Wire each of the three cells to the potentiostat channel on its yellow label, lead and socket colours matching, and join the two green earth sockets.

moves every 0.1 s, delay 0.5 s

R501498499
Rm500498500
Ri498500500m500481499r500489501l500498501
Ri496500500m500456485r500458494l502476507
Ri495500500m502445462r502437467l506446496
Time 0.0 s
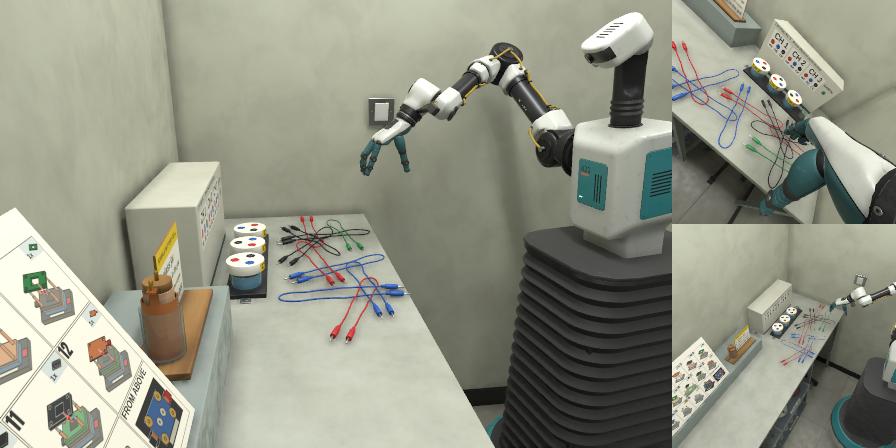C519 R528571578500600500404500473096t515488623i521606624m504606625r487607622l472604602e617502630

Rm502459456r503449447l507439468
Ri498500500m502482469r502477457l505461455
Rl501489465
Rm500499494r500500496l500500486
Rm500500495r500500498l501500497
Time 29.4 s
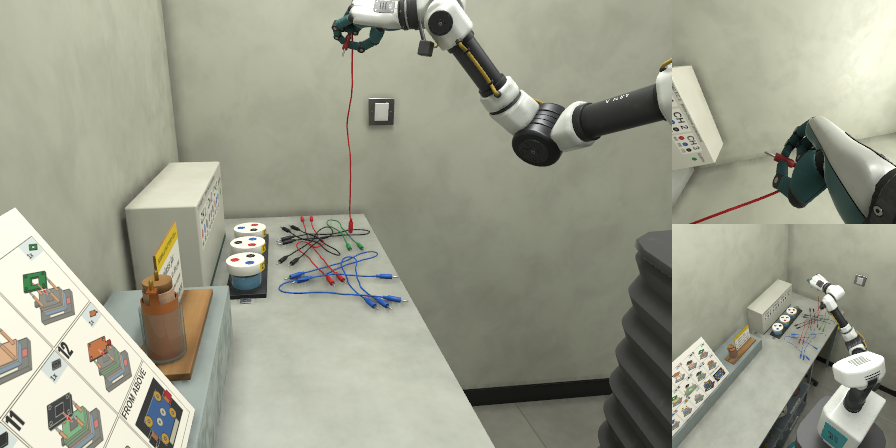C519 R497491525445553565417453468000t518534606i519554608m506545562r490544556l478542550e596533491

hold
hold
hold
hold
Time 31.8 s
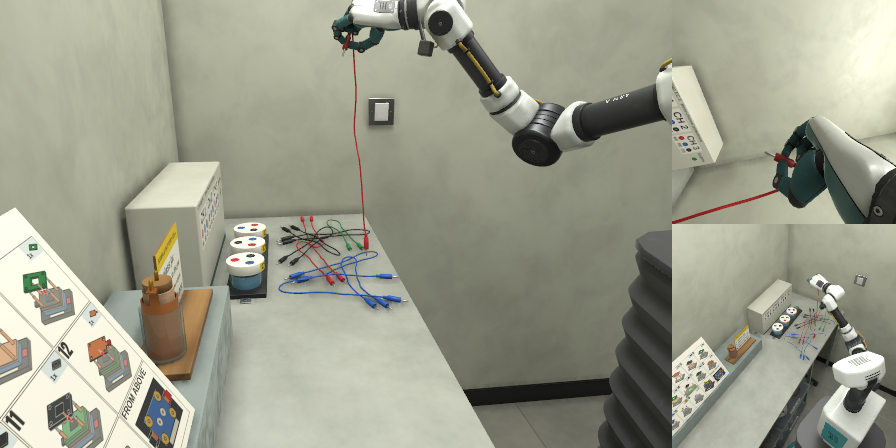C519 R497491525445553565417453468000t518534606i519554608m506545562r490544556l478542550e596533491

hold
hold
hold
hold
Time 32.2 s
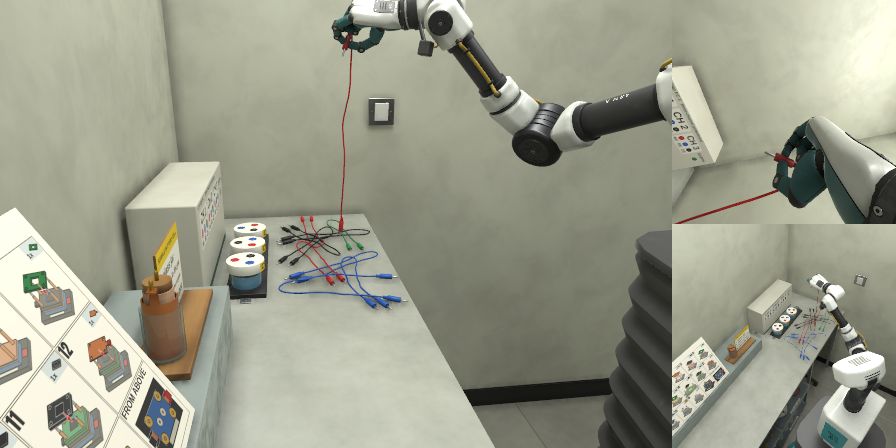C519 R497491525445553565417453468000t518534606i519554608m506545562r490544556l478542550e596533491

hold
hold
hold
hold
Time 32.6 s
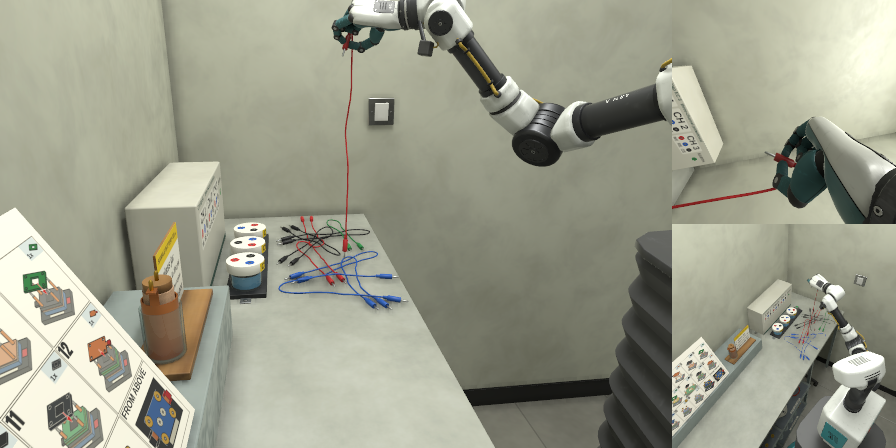C519 R497491525445553565417453468000t518534606i519554608m506545562r490544556l478542550e596533491

hold
hold
hold
hold
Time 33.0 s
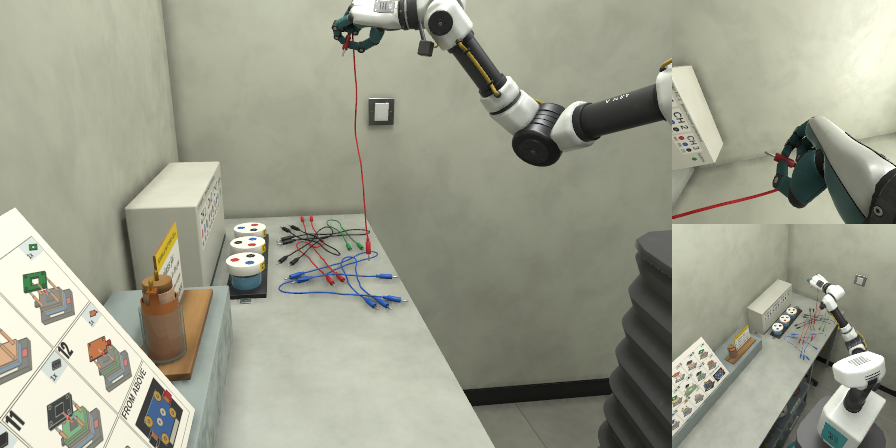C519 R497491525445553565417453468000t518534606i519554608m506545562r490544556l478542550e596533491

hold
hold
hold
hold
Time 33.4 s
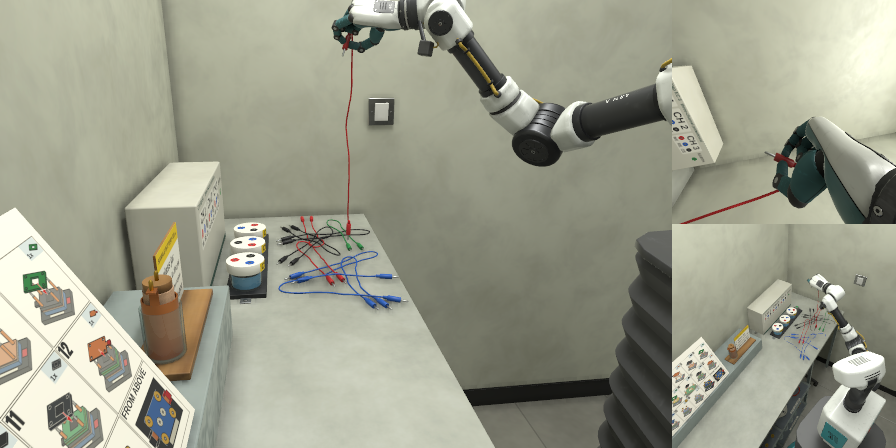C519 R497491525445553565417453468000t518534606i519554608m506545562r490544556l478542550e596533491

Rt499510495i503487491
hold
hold
hold
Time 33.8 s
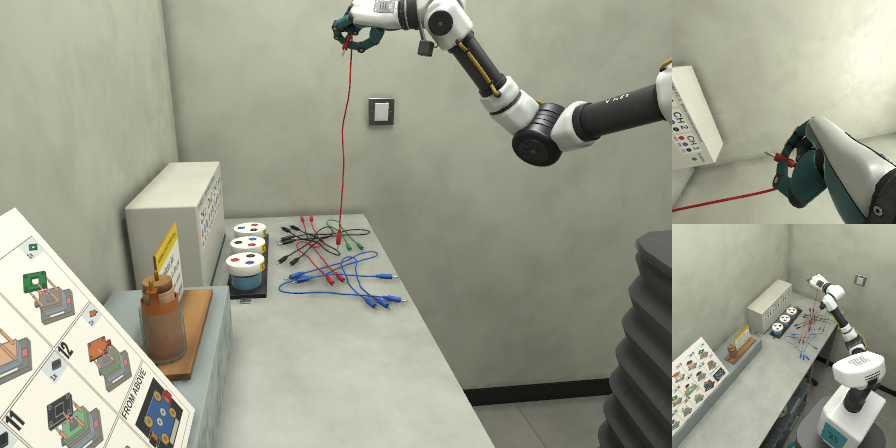C519 R497491525445553565417453468000t518534606i519554608m506545562r490544556l478542550e596533491

hold
hold
hold
hold
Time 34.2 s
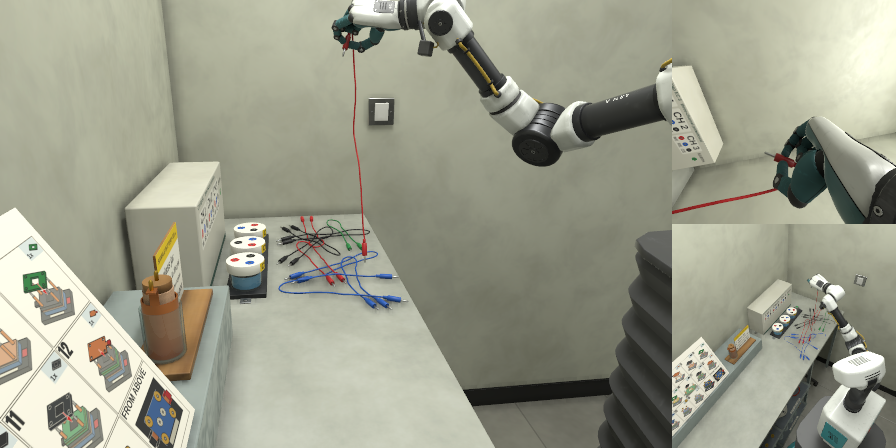C519 R497491525445553565417453468001t518534606i519554608m506545562r490544556l478542550e596533491

hold
hold
hold
hold
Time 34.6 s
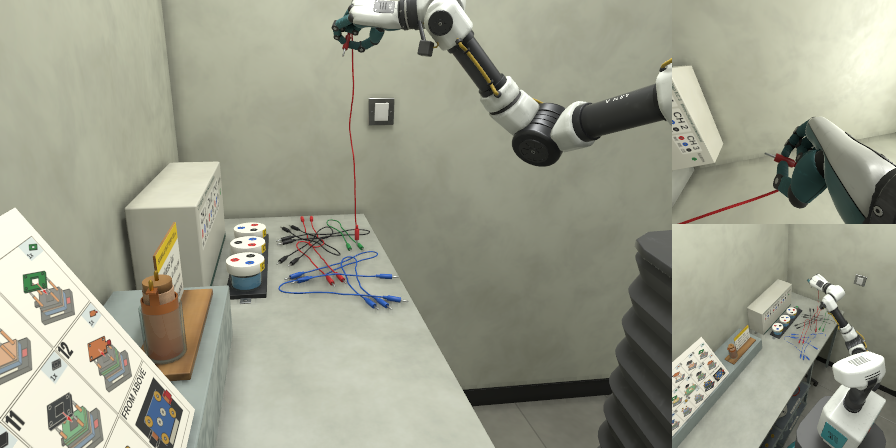C519 R497491525445553565417453468001t517534607i519554608m506545562r490544556l478542550e596533491

hold
hold
hold
hold
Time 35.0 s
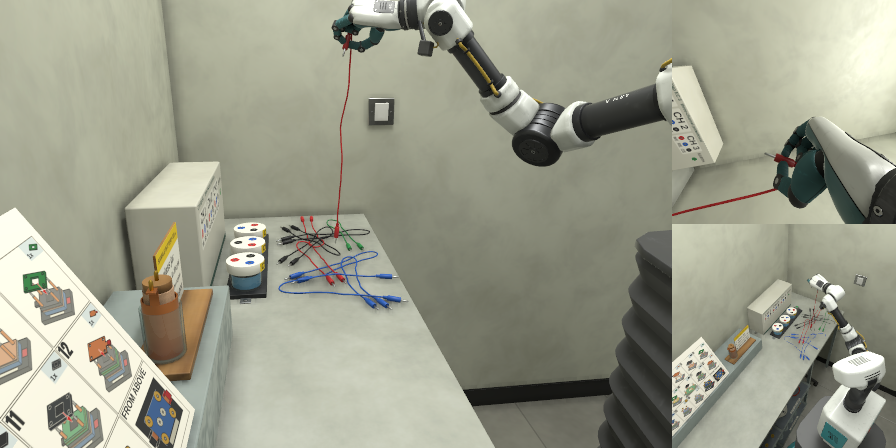C519 R497491525445553565417453468001t517534607i519554608m506545562r490544556l478542550e596533491

hold
hold
hold
hold
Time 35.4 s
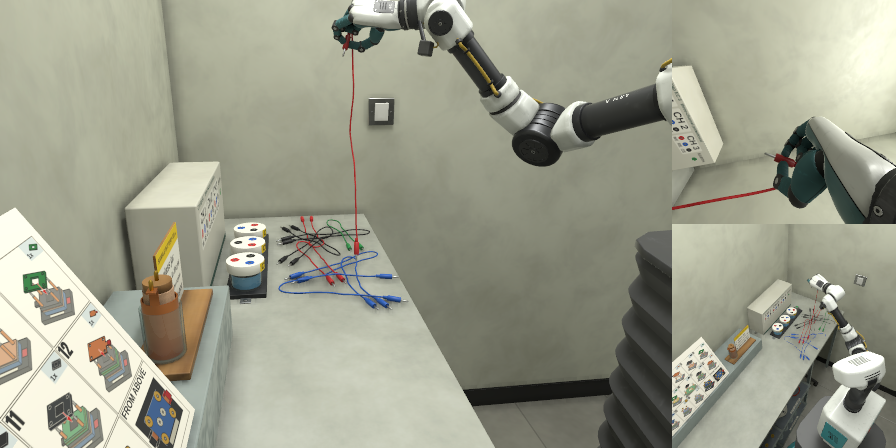C519 R497491525445553565417453468001t517534607i519554608m506545562r490544556l478542550e596533491

hold
hold
hold
hold
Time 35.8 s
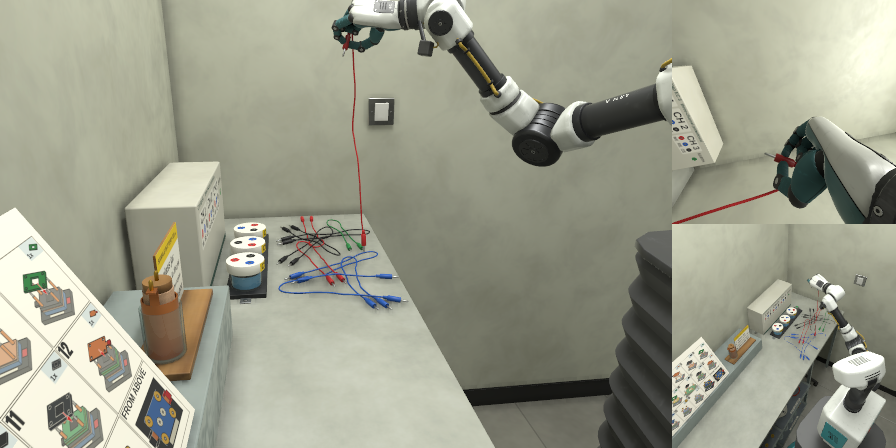C519 R497491525445553565417453468001t517534607i519554608m506545562r490544556l478542550e596533491

hold
hold
hold
hold
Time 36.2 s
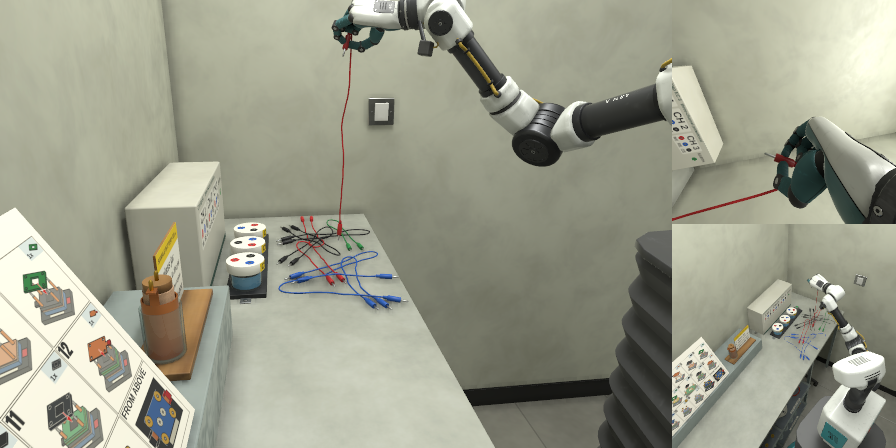C519 R497491525445553565417453468001t517534607i519554608m506545562r490544556l478542550e596533491

hold
hold
hold
hold
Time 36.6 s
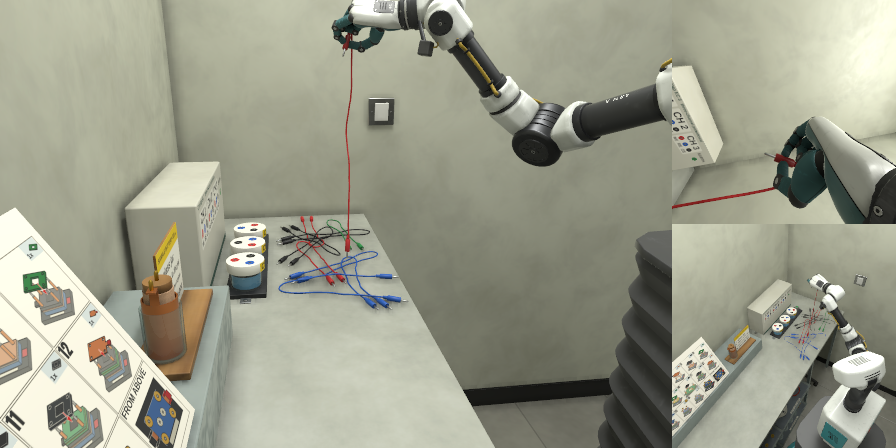C519 R497491525445553565417453468001t517534607i519554608m506545562r490544556l478542550e596533491

hold
hold
hold
hold
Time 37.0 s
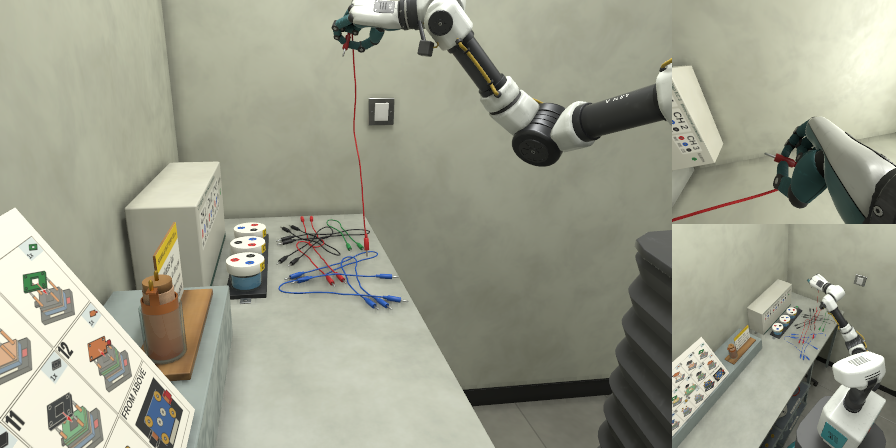C519 R497491525445553565417453468001t517534607i519554608m506545562r490544556l478542550e596533491

hold
hold
hold
hold
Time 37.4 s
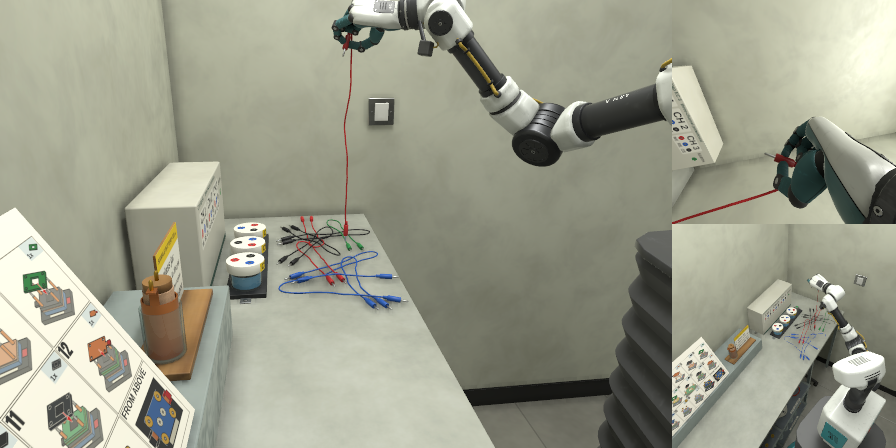C519 R497491525445553565417453468001t517534607i519554608m506545562r490544556l478542550e596533491

hold
hold
hold
hold
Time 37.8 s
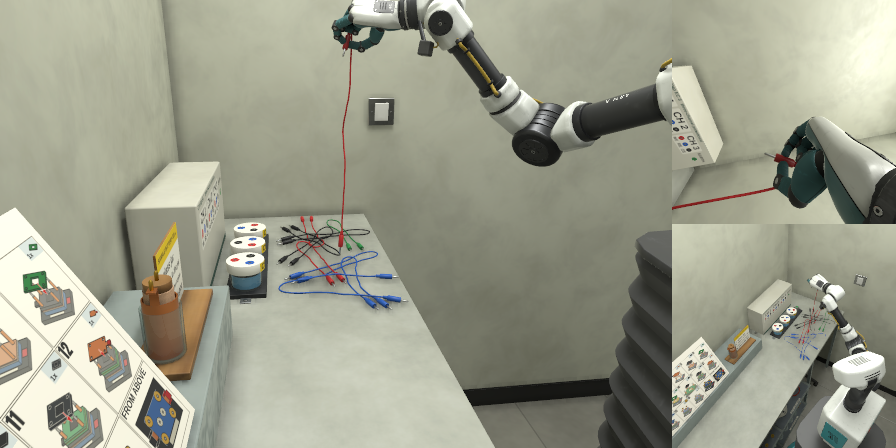C519 R497491525445553565417453468001t517534607i519554608m506545562r490544556l478542550e596533491

hold
hold
hold
hold
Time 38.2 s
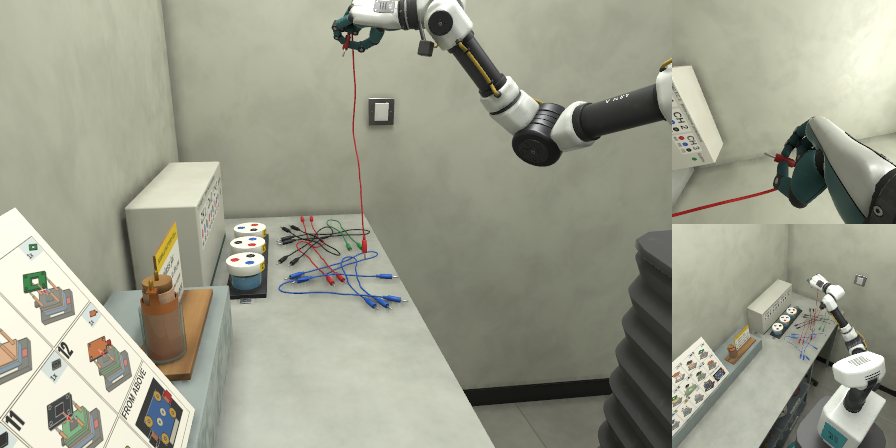C519 R497491525445553565417453468001t517534607i519554608m506545562r490544556l478542550e596533491

hold
hold
hold
R503498493501498499500
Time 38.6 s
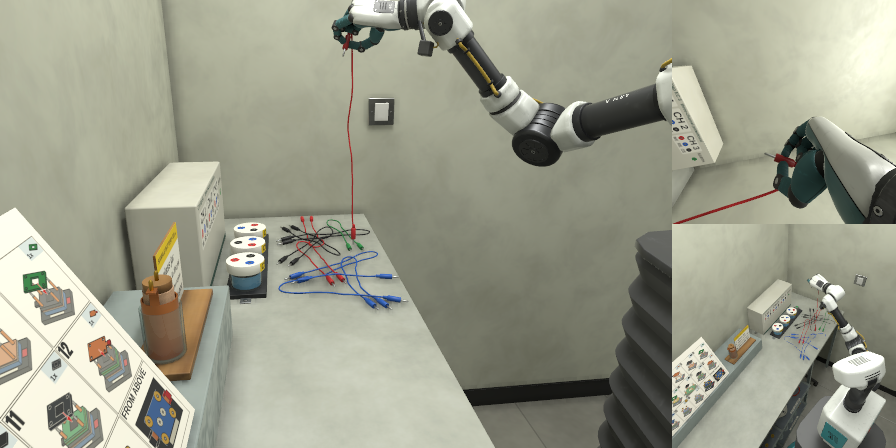C519 R497491525445553565417453468001t517534607i519554608m506545562r490544556l478542550e596533491

R505498487502496497500t502510495i503488492
R508497479504493495500
R509498471505490493500
R511498465506487492500t501512494i503487491
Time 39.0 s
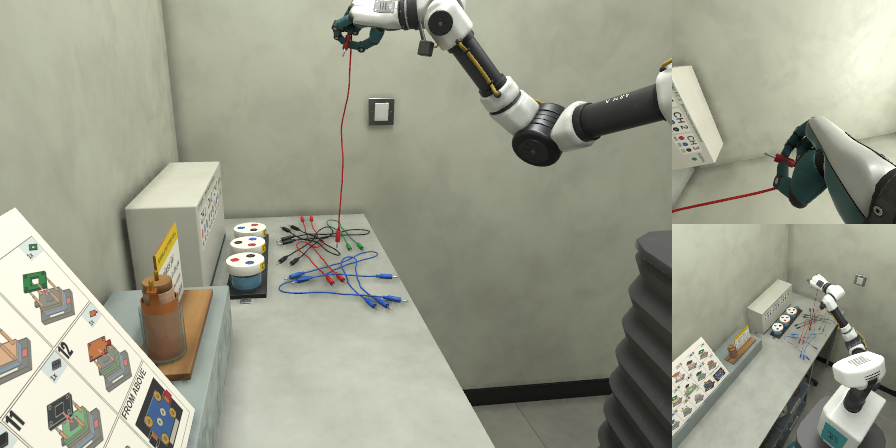C519 R497491525445553565417453468001t517534607i519554608m506545562r490544556l478542550e596533491

R513498462506485492500t501514492i504485489
R515499456507482491500t501517490i504483487
R516499449507479490500t502519489i505481485
R517499445506476490500t502521487i505479483
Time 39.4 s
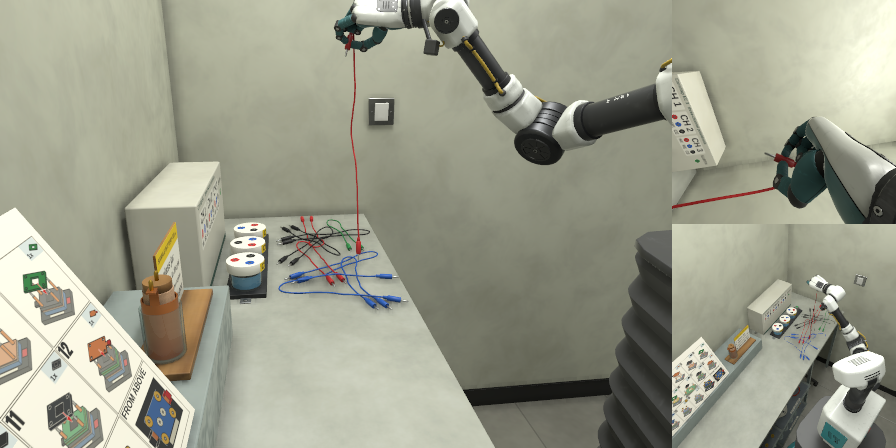C519 R499491519443553563418459461001t518534607i519554608m506545562r490544556l478542550e599532493

R517498443505475491500t503523485i506478481
R517498443504474493500
R517498443503474495500
R518498444501474496500
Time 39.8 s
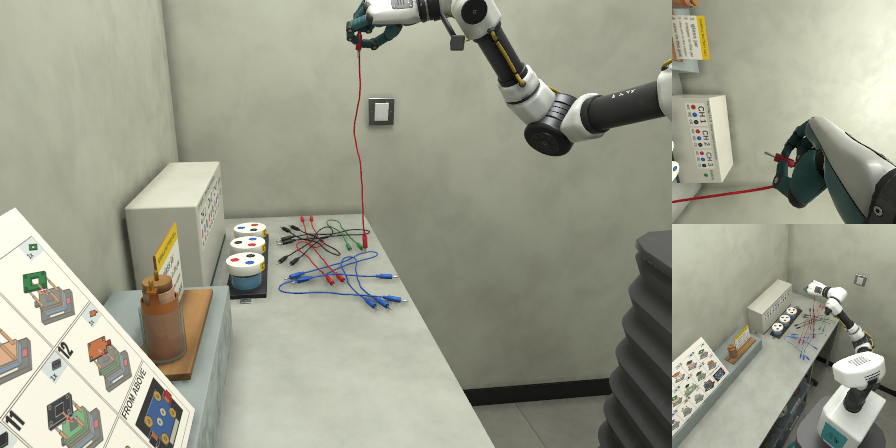C519 R503491505437554556423471442001t518534606i519554608m506545562r490544556l478542550e605529496

R518498444500474497500
R518498445498474499500
R517499445495474500500
R517498446492474500500
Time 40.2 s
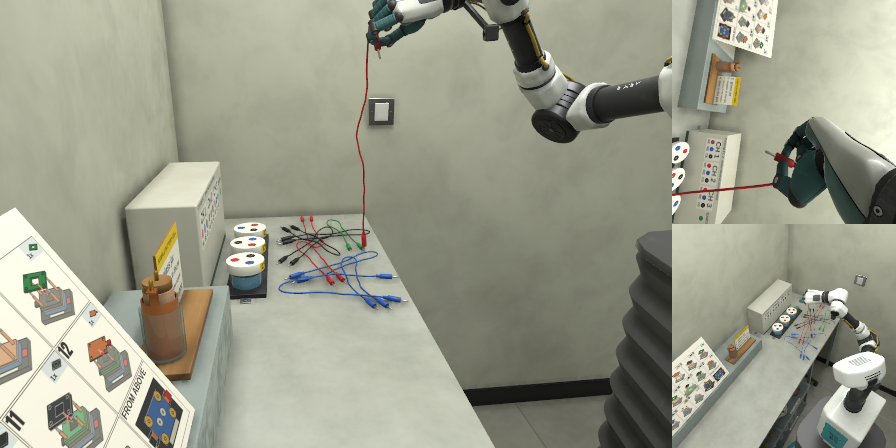C519 R510492482428558538445486418000t518535606i519554608m506545562r490544556l478542550e608523499

R517498446490474500500
R516498447487474500500
R515498448484474499500
R514498451482475498500
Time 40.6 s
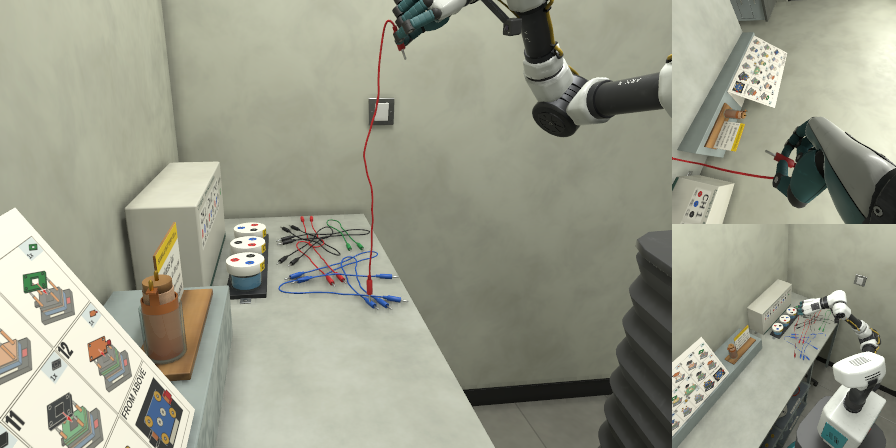C519 R518492458421561511478488403000t519535606i519554608m506545562r490544556l478542550e609520500

R513499453481477498500
R513500456479478498500
R512499459479480498500t501519488i505480484
R509499469483485498500t500514492i504484488m500500499r499500499l500500499
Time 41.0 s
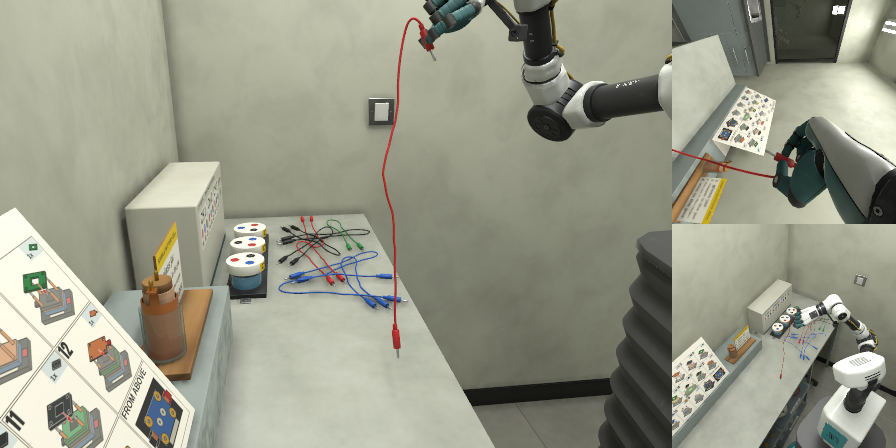C519 R525493435424560474514476404000t519535606i519554608m506545562r490544556l478542550e605523498

R507499478487490498500t500510495i503487491
R504499488493495499500t500509495i503488491
Rm500500501l500500501
hold
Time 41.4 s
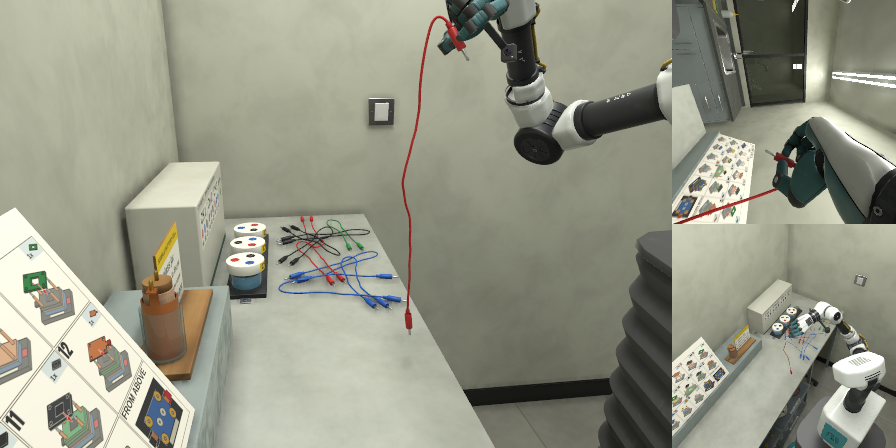C519 R532492412443546432545448427000t519535606i519554608m506545562r490544556l478542550e594538487

hold
hold
hold
hold
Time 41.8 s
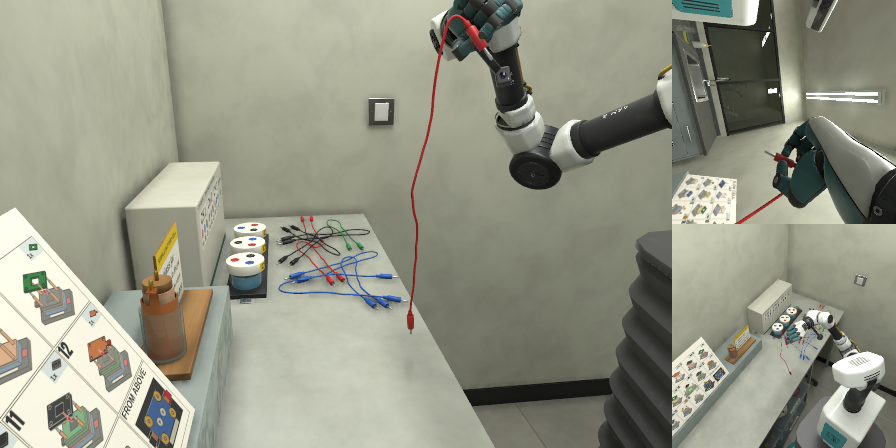C519 R535492404454536419552437442000t518534606i519554608m506545561r489544555l478542550e592543482

hold
B500496503
B501489509
B501481516
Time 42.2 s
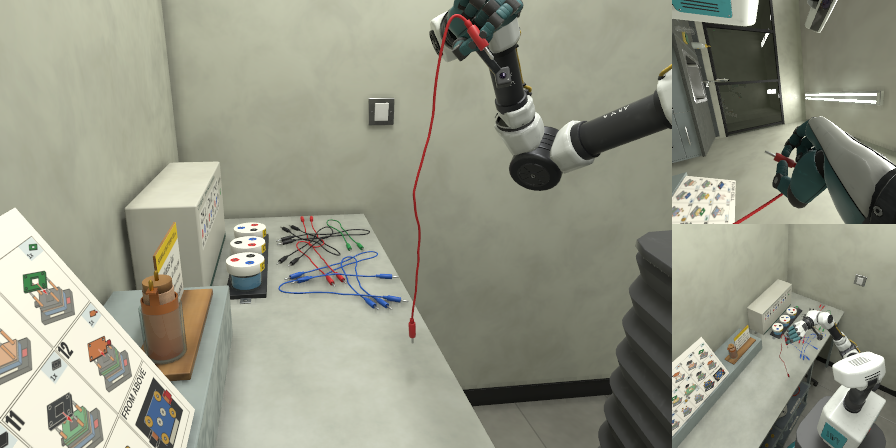C519 R535492405454536419552437443000t518534606i519554608m506545562r489544555l477542550e592544482

B502473523
B502466528
B503460533
B503455538
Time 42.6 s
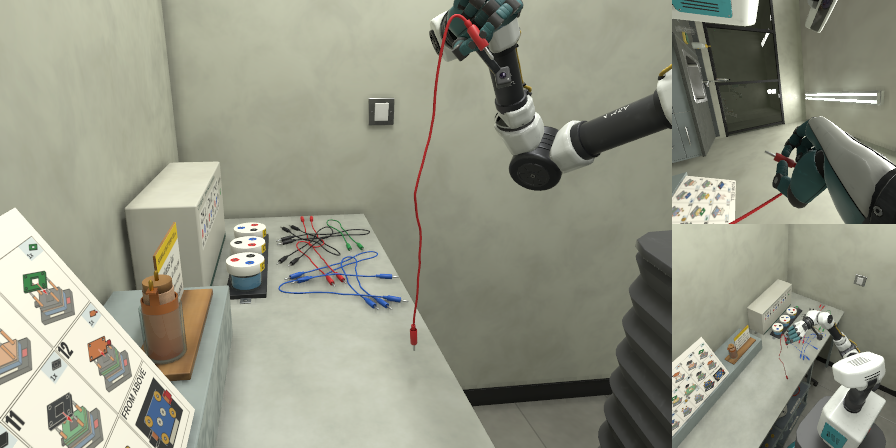C519 R535492404454536419552437443000t518534606i519554608m506545562r489544555l477542550e592544483

B504451541
B504450542
B505450542
B504451542
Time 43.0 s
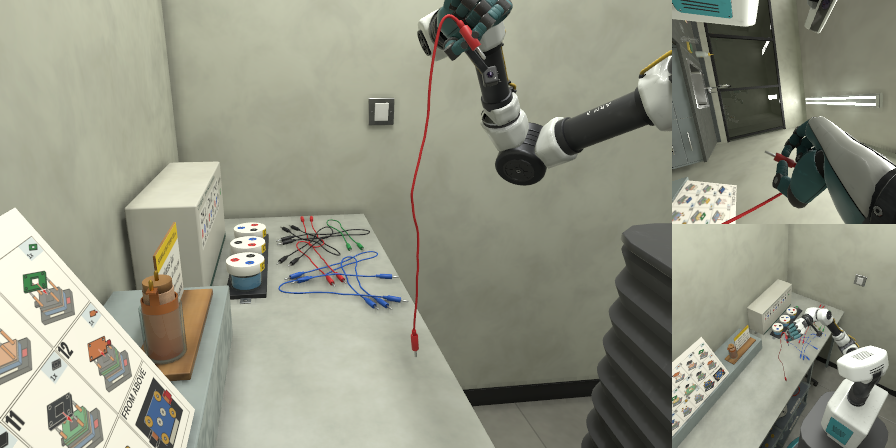C519 R533492409459536416556437446000t518534606i519554608m506545562r489544555l477542550e585543491

B504454538
B503457536
B503463531
B502468527
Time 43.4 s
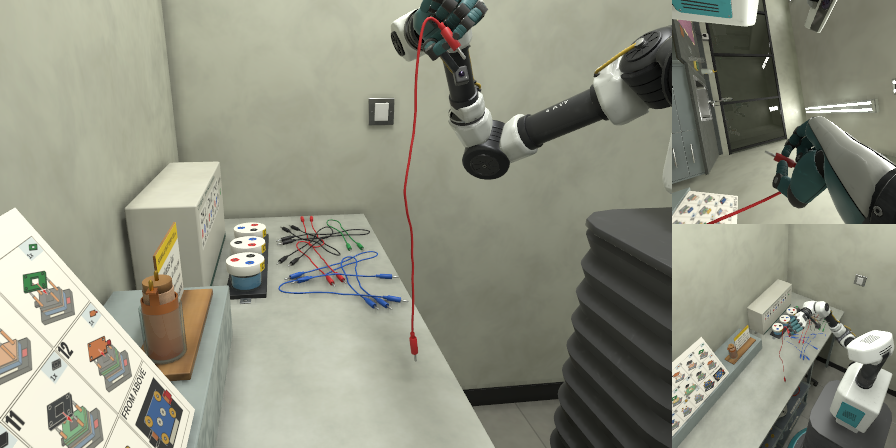C519 R529492418469535412562437453000t518534606i519554608m506545562r489544555l477542550e571543505

B502476520
B501484514
B500492507
hold
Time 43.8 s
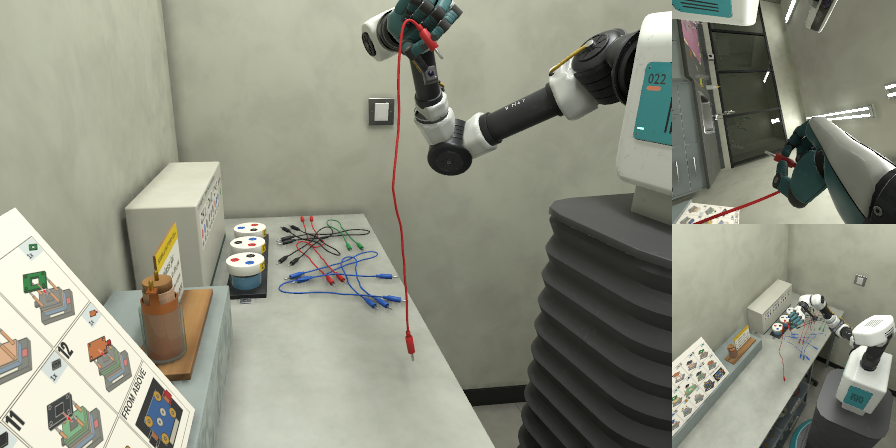C519 R524492426480535409567437461000t518534606i519554608m506545562r489544555l477542550e555544516

hold
hold
hold
hold
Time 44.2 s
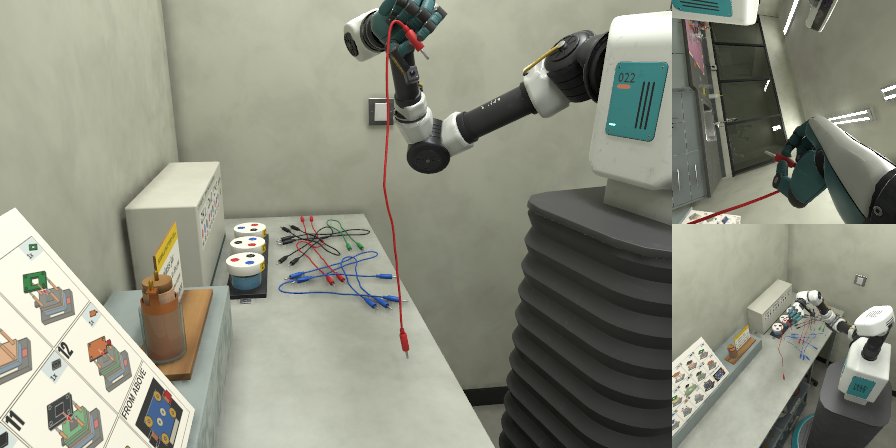C519 R520492430485535408569437465000t518534606i519554608m506545562r489544555l477542550e546544522

R500499500
hold
hold
hold
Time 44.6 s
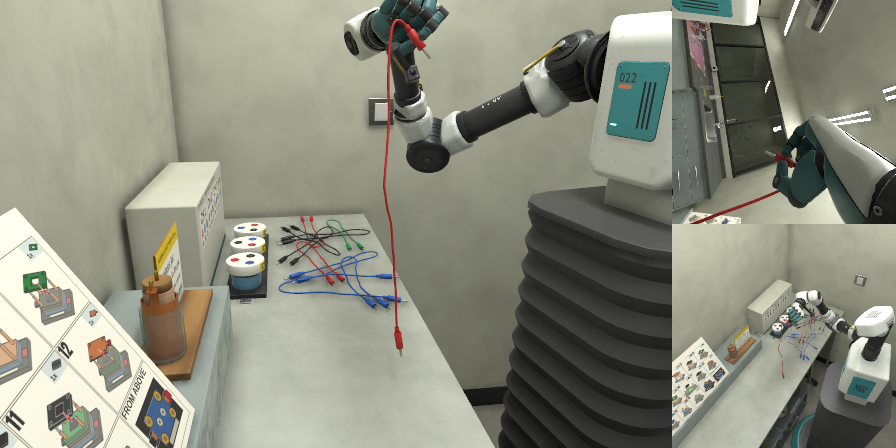C519 R521492429486536408570437465000t518534606i519554608m506545562r489544555l477542550e546544523

hold
hold
hold
hold
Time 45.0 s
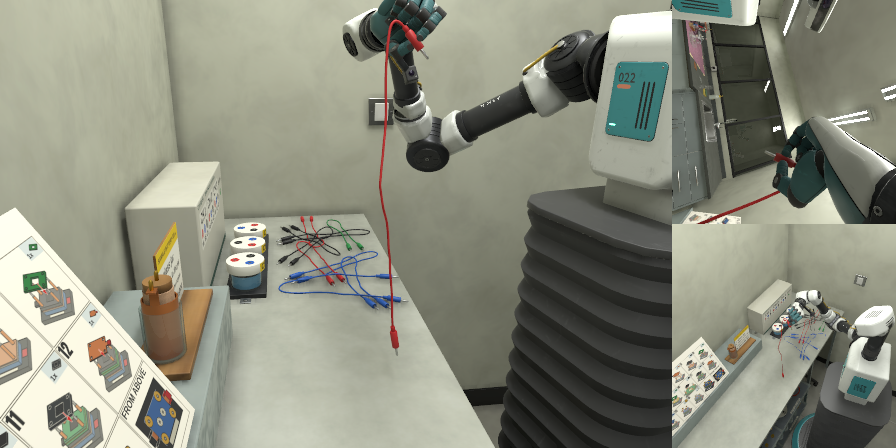C519 R521492430486536408569437465000t518534606i519554608m506545562r489544555l477542550e546544523

hold
hold
hold
hold
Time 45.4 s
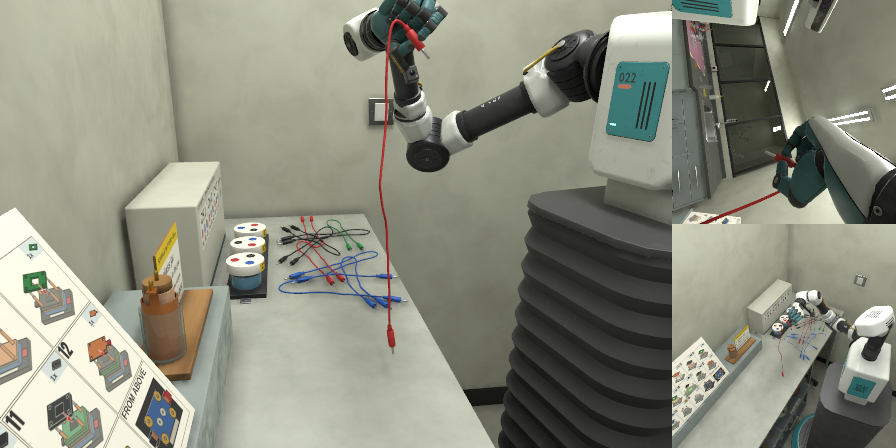C519 R521492430486536408569437465000t518534606i519554608m506545562r489544555l477542550e546544523

hold
hold
hold
hold
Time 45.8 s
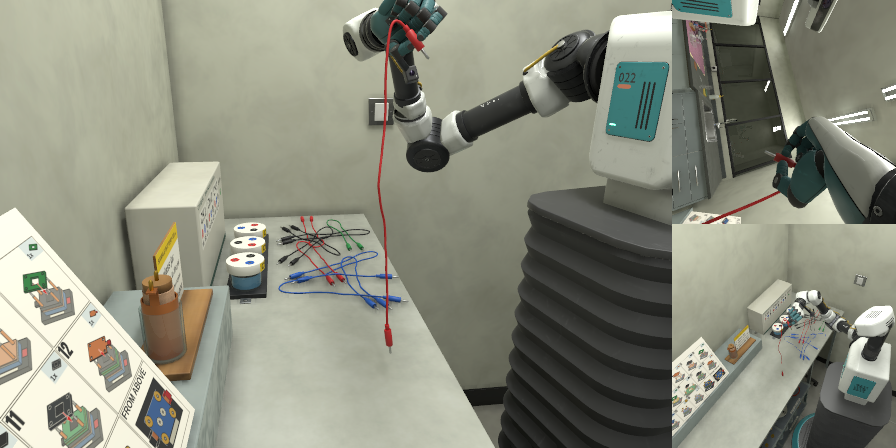C519 R521492430486536408569437465000t518534606i519554608m506545562r489544555l477542550e546544523

hold
hold
hold
hold
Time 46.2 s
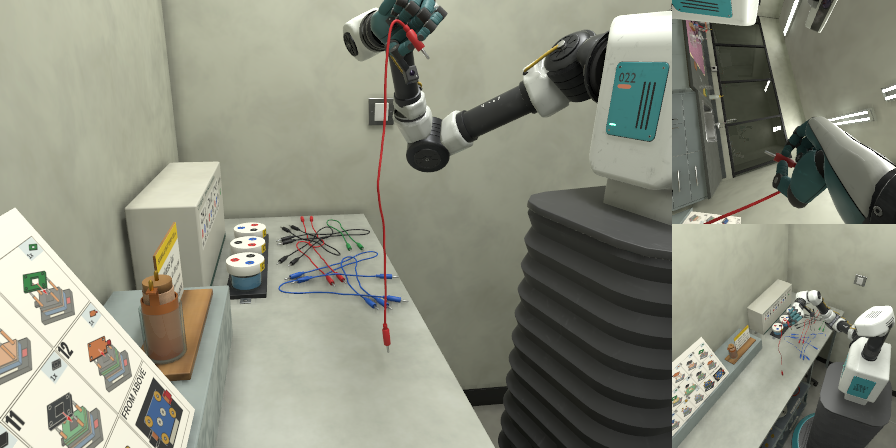C519 R521492430486536408569437465000t518534606i519554608m506545562r489544555l477542550e546544523

hold
hold
hold
hold
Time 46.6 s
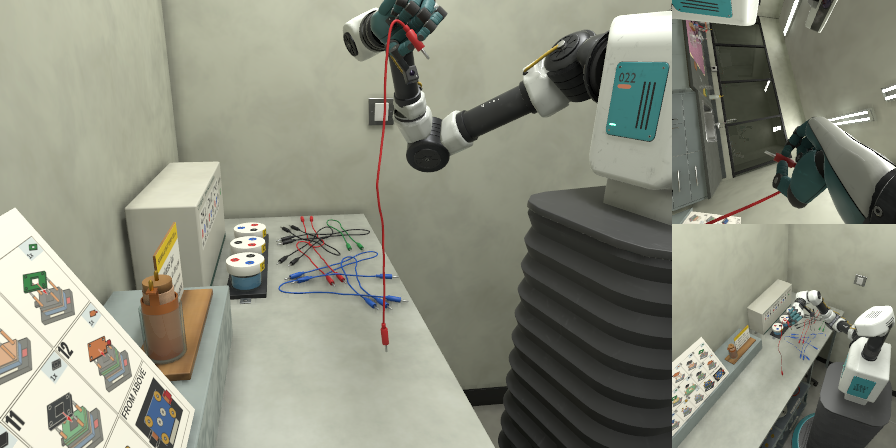C519 R521492430486536408569437465000t518534606i519554608m506545562r489544555l477542550e546544523

hold
hold
hold
hold
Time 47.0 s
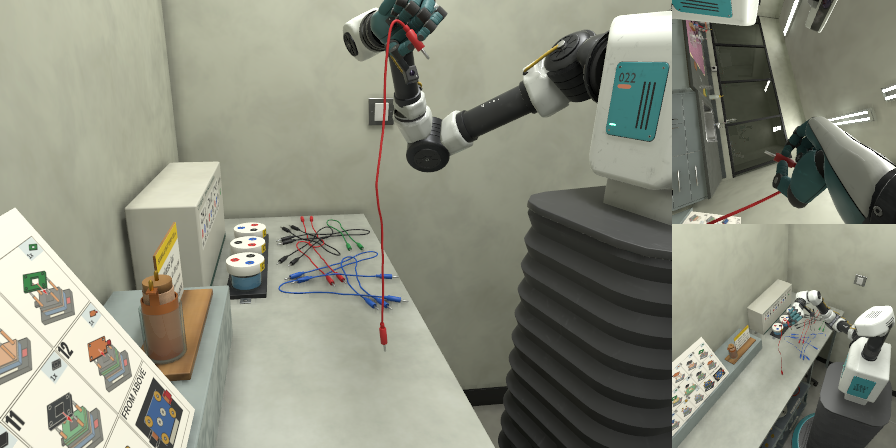C519 R521492430486536408569437465000t518534606i519554608m506545562r489544555l477542550e546544523

hold
hold
hold
hold
hold
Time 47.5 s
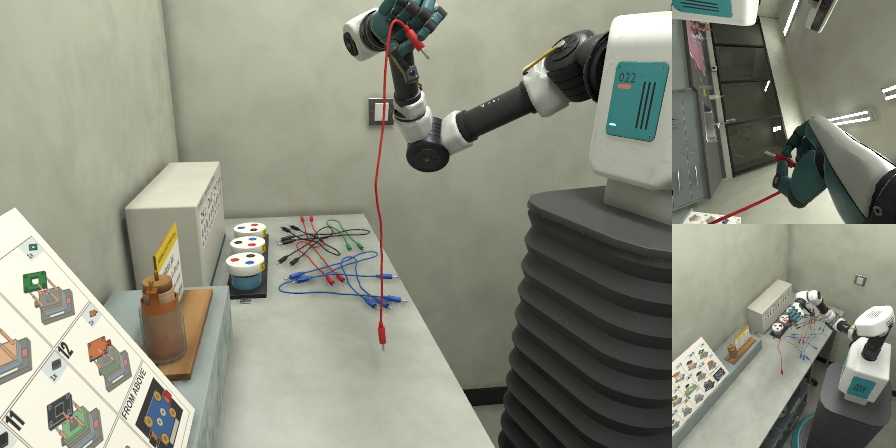C519 R521492430486536408569437465000t518534606i519554608m506545562r489544555l477542550e546544523

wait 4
Rt499510495r500500501
hold
R501500499501501500500
R500502500503502500500
R500504501504504499500
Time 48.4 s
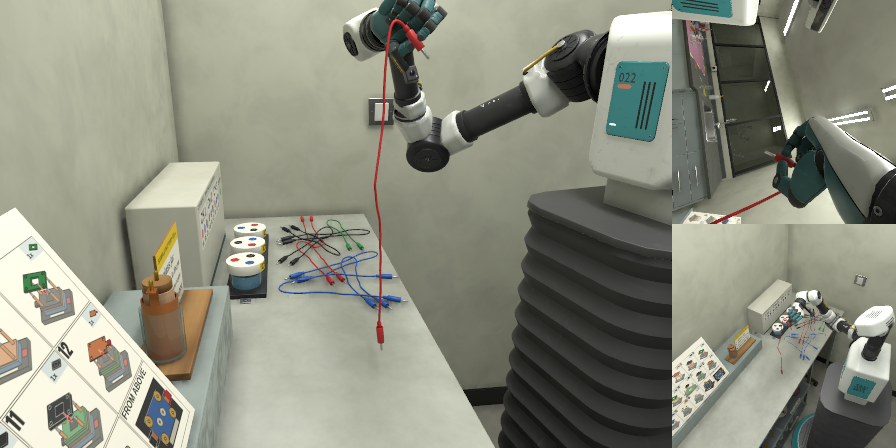C519 R521492430486536408569437465000t518534606i519554608m506545562r489544555l477542550e546544523

R500505501505505499500
R499506502506506499500
R499506502507506499500
R499506502506506499500
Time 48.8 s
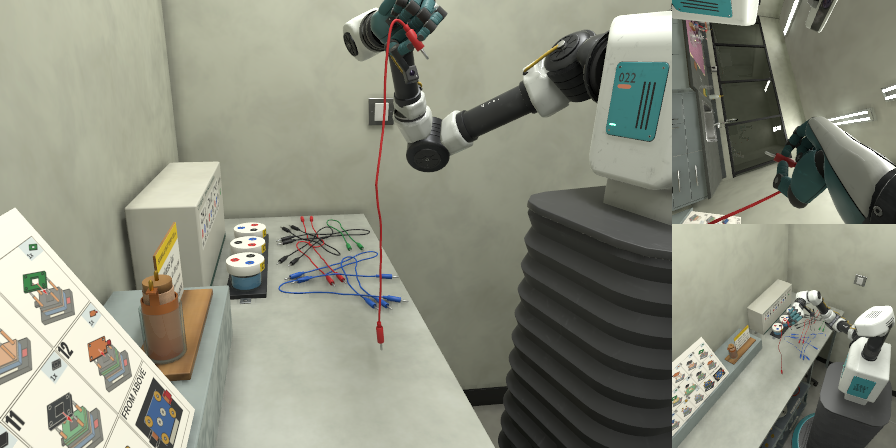C519 R521492430485536408569437465000t517534606i519554608m506545562r489544556l477542551e546544523

R498507502506507498500
R497508502507508498500
R497509503507508498500
R497510504507509498500
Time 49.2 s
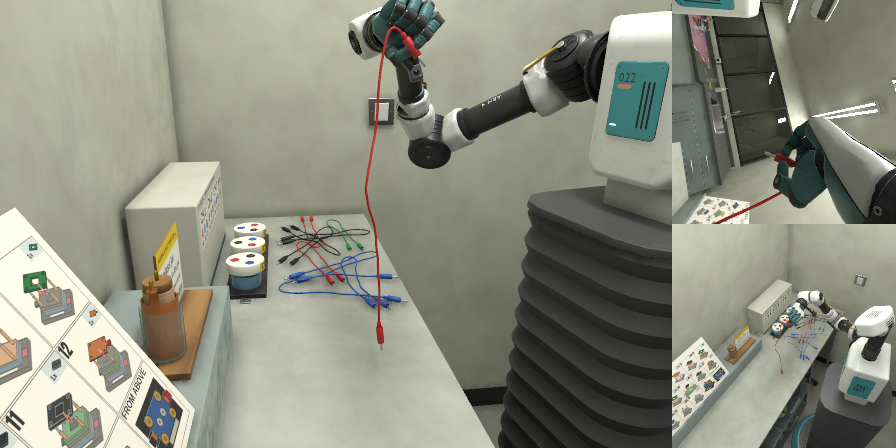C519 R520495431480543412566439456000t517534606i519554608m506545562r489544556l477542551e548542527

R496511504507510496500
R496511505507511495500
R495512506507511493500
R494514508507513489500
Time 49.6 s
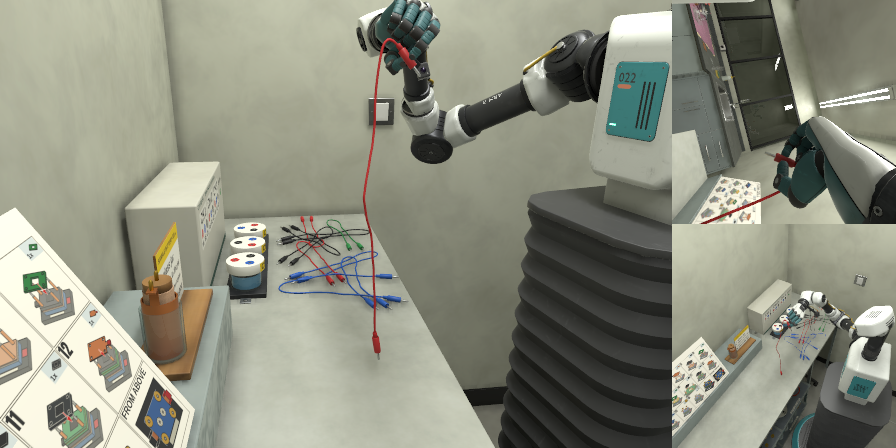C519 R518499433473551418559442444001t517534606i519554608m506545562r489544556l477542551e550540531

R492516510507515484500
R490516511506517480500
R488516512503518478500
R484517511500521479500
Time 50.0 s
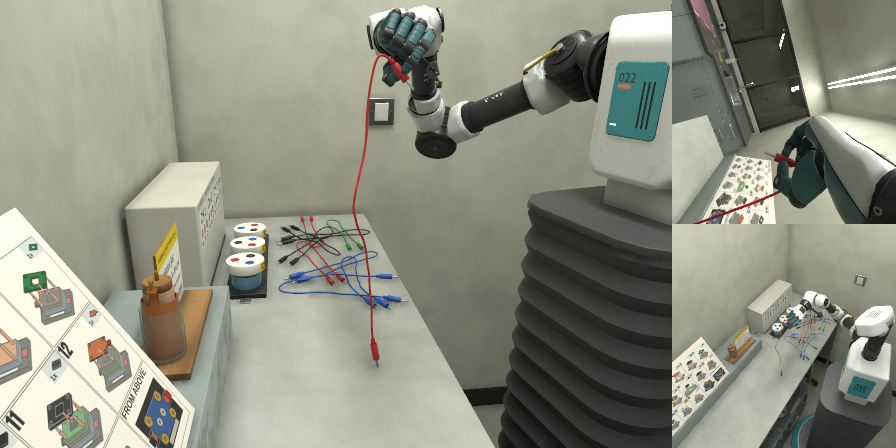C519 R516505436465560428547445431001t517534606i519554608m506545562r489544556l477542551e554538536

R480516510496522483500
R475515506489522490500t501511494i503486490
R473515503484522497500t501514493i503484489
R477513500481520504500t501516491i504482487
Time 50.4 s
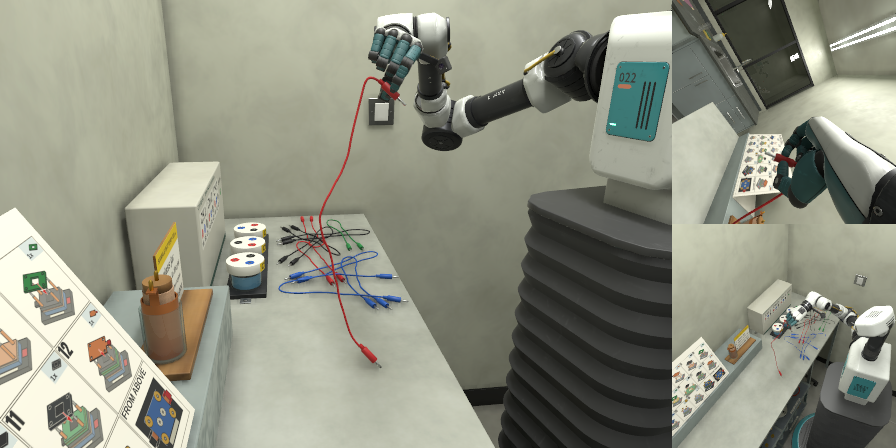C519 R512513442467576444514445418001t517534606i519554608m506545562r489544556l477542551e559534543

R483511500479518508500t502518489i504481485
R491508501479516509500t503521487i505479482
R496506504479516508500t503523485i506477480
R500505507481517507500
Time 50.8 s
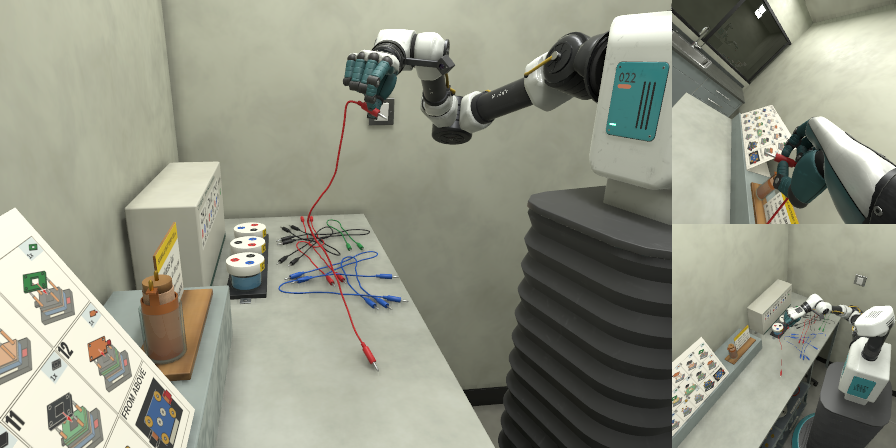C519 R504519447468578446480439423001t517534606i519554608m506545562r489544556l477542551e565534547

R502506509483517505500
R502506510485517503500
R501506512486518500500t502520488i505479483
R497509516489521494500t501516491i504482487m500500499r500500499l501500499
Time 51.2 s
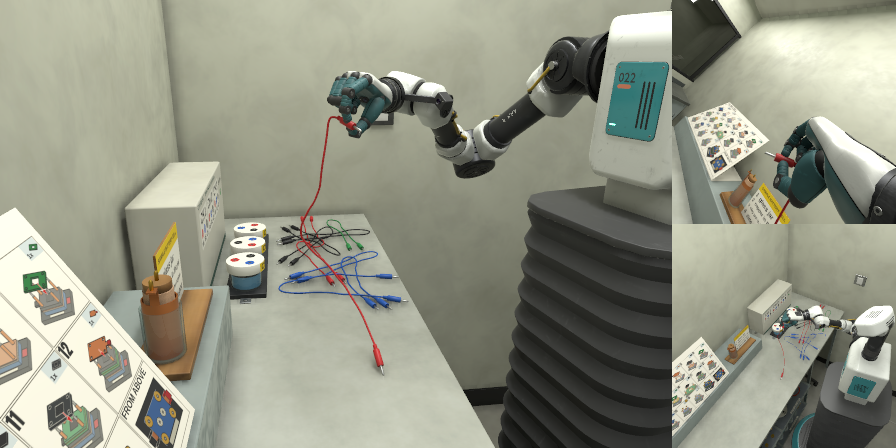C519 R496524447448558437469419450000t517534606i519554608m506545562r489544556l477542551e577556538

R493513520493523490500t501512494i503486490r500500498l500500499
R490515524501525493500t501513493i503485489r500500499
R488516527509526497500t502516491i504483486
R487514524516524501500t502518489i504481484m500500501l501500501
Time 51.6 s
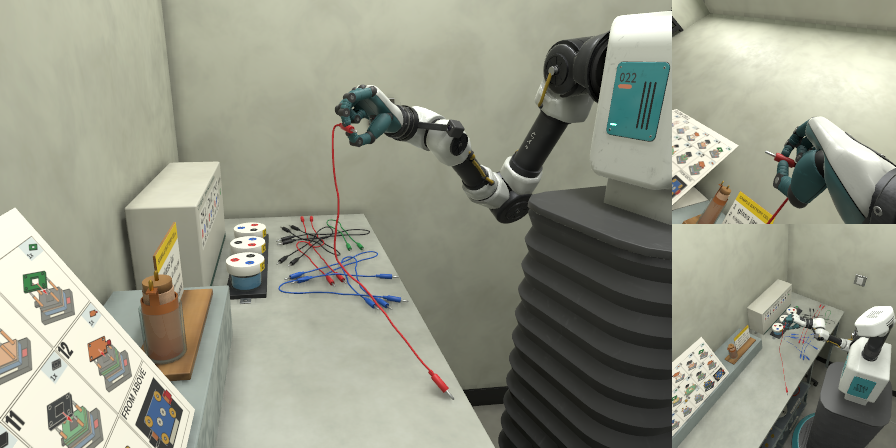C519 R496526452430538439467408481000t517535606i519554608m506545562r489544556l477542551e594575518

R488511521520522503500t503521487i505479482r500500501
R490509516523520503500t502520488i505480483
R491507513524520502500t502515491i504483487m500500499r500500499
R492506511524520502500t501511495i503487491l500500499
